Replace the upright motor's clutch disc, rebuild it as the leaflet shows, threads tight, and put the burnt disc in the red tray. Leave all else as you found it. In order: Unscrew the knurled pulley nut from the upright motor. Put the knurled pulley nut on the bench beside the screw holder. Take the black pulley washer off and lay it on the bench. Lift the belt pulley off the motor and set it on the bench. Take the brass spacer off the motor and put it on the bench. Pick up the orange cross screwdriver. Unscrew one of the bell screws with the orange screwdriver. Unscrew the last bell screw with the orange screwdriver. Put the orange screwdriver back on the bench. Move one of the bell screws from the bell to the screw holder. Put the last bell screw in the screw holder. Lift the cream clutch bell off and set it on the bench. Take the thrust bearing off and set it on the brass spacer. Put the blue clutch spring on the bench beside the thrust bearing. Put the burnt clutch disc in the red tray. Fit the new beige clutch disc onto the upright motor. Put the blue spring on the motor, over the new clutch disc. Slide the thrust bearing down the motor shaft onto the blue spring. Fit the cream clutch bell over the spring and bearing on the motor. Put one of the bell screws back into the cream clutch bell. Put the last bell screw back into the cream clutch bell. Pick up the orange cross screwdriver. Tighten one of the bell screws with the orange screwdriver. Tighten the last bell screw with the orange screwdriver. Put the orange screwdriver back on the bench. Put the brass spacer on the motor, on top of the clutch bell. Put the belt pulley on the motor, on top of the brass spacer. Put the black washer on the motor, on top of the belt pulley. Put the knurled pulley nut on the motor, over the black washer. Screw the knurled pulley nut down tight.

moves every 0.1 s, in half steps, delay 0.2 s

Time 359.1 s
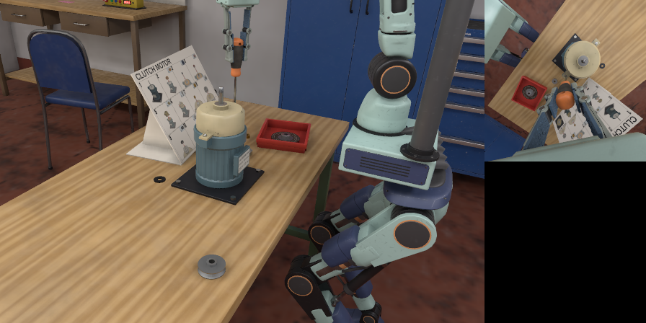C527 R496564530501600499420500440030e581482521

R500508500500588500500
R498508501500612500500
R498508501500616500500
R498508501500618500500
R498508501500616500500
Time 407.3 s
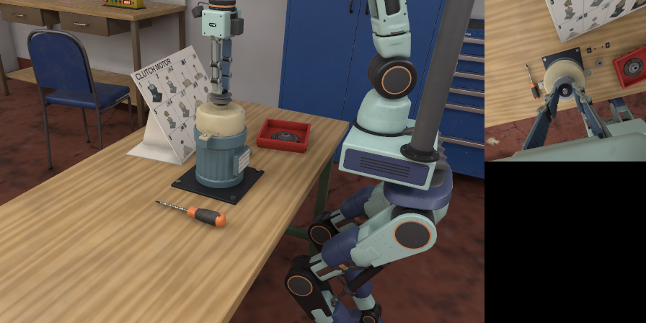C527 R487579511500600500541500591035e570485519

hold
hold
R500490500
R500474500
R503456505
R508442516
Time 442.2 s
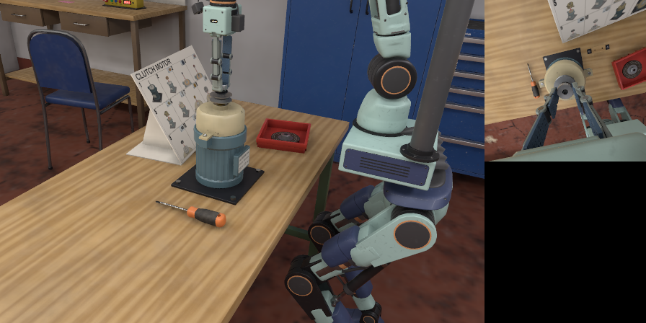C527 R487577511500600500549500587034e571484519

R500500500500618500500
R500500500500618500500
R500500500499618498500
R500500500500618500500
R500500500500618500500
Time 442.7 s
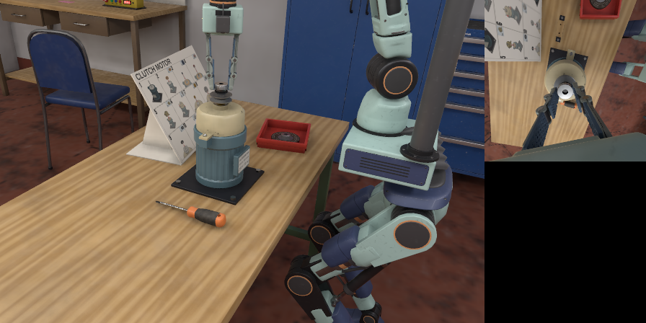C527 R487577511499600500600501495034e571484518

R500500500499618498500
R500500500499608498500
R500500500500568500500
R500500500500528500500
hold
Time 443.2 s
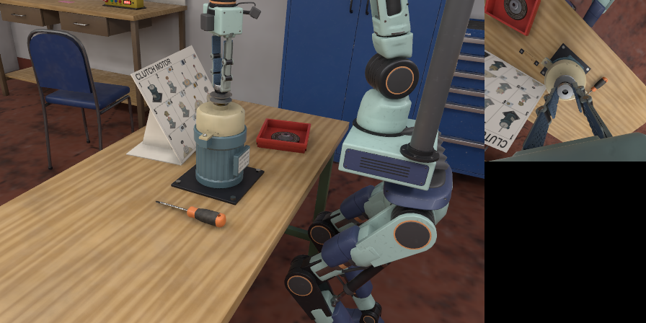C527 R487577511500600500544500410035e572484516

hold
R500500500500502500516
hold
hold
hold
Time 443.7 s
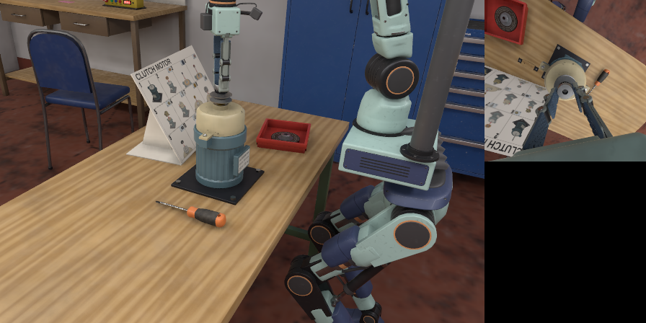C527 R487577511500600500534500406035e571484516

R500498500
R500486500
R501468502
R503438501500496500500
R506416504500488500500
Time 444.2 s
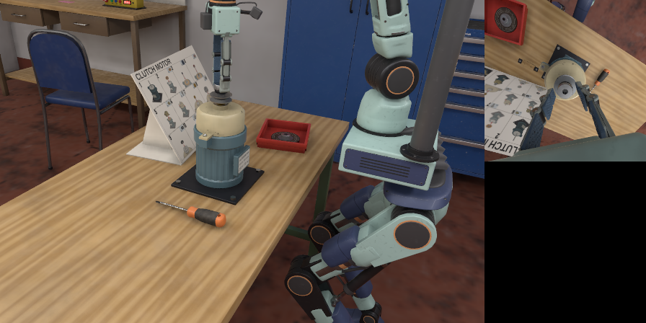C527 R487576511499600500533500406051e572484516

R523420511499460498500
R535440517499436498500
R526466512500452500500
hold
Re499500489
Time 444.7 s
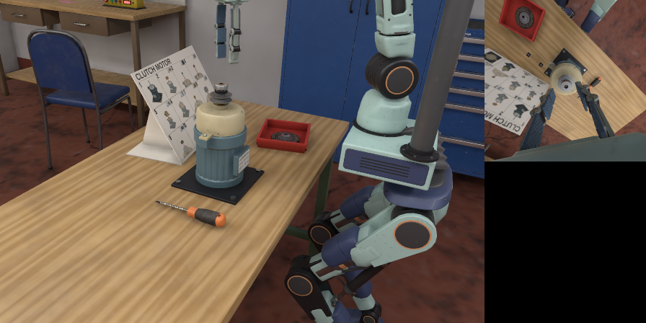C527 R491558514500600500558500418051e579483517

hold
R501500497500500500539
R513496509500476500500
R533488518500440500500
R546482522500418500500
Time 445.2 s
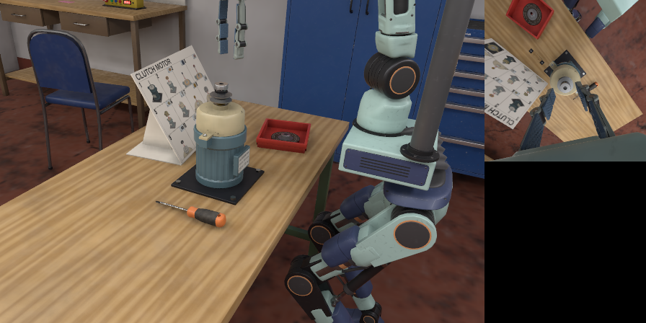C527 R492556514500600500563500423051e580482516

R551480522500412500500
R549482523502410499500
R549482523502410499500
R543484521499420498500e540500519
R537488518499434498500
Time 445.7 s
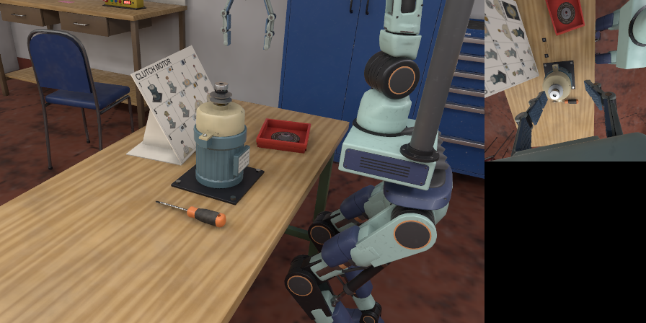C527 R504552520499600500599501483090e592481519

R522494509499456498500
hold
R500500500502498499500
hold
hold
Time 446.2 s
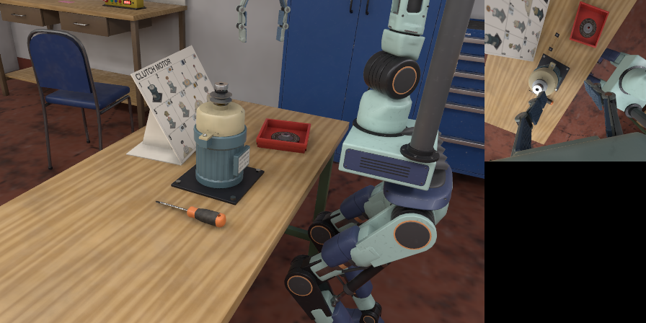C527 R511550523500600499594500533090e599481523

hold
hold
hold
hold
hold
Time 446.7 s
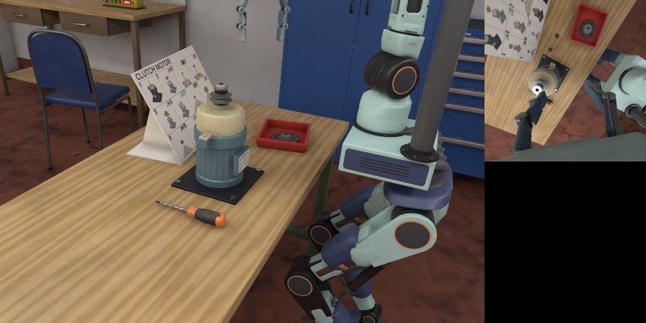C527 R511550523500600500595500533090e599481523

hold
hold
hold
hold
hold
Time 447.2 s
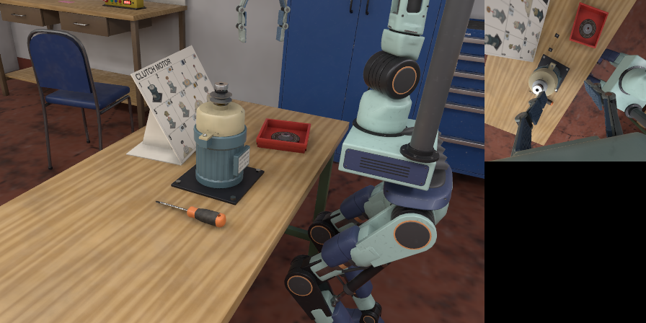C527 R511550523500600500595500533090e599481523

done
